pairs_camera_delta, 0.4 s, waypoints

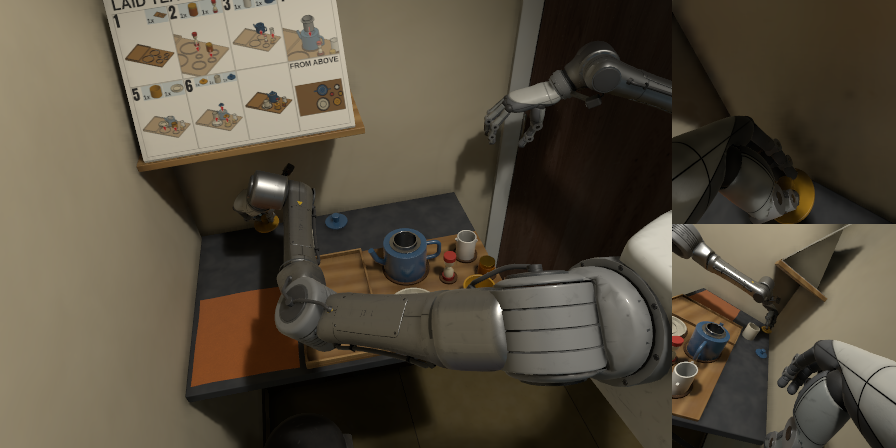R 405 -199 1098, -14 71 69, -98 -19 1, 55, tips 13 15 134, 25 86 135, 7 87 136, -11 87 131. L -188 -21 1230, 25 47 85, 88 26 -40, 13, tips 16 -34 134, 26 -60 135, 7 -66 135, -11 -46 61. Base. Camera 1744, -11 -74 -67

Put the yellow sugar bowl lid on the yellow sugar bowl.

R: position x=+0 y=+0 z=+0 grip=-1 thumb thumb_x=+0 thumb_y=+0 thumb_z=+0 index index_x=+0 index_y=-1 index_z=-1 middle middle_x=-1 middle_y=+0 middle_z=+0 ring ring_x=+0 ring_y=+0 ring_z=+0 | L: position x=-1 y=+1 z=-36 rotation rx=+4.4 ry=+11.5 rz=+11.0 grip=-13 thumb thumb_x=+0 thumb_y=-11 thumb_z=-3 index index_x=-1 index_y=+4 index_z=-2 middle middle_x=+0 middle_y=+6 middle_z=-2 ring ring_x=+0 ring_y=+0 ring_z=-1 | base forward=+0 left=+0 turn_left=+0.0
